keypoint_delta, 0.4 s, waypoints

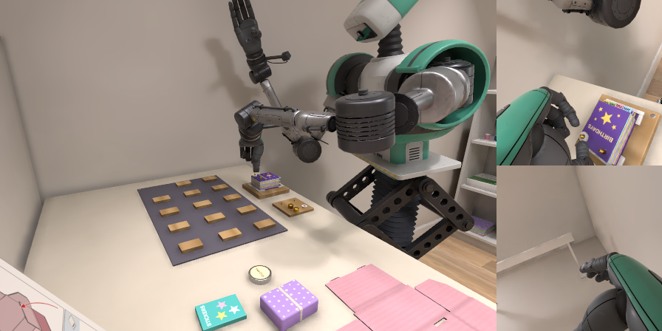R 1 -167 942, -15 -39 -91, -26 -87 42, 96, tips 15 -12 123, 21 106 124, 4 106 125, -13 107 122, -28 104 102. L 25 296 871, 0 100 3, -7 3 -100, 11, tips 18 -28 107, 18 -65 108, 6 -43 74, -10 -41 64, -22 -40 58. Base. Camera 362, 0 31 95, 100 1 0

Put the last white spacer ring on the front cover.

R501500499500499500500499500t500500500i500500500m500500500r500500500l500500500 L604520389512499495488499501t500500500i500500500m500500500r500501502l501501501
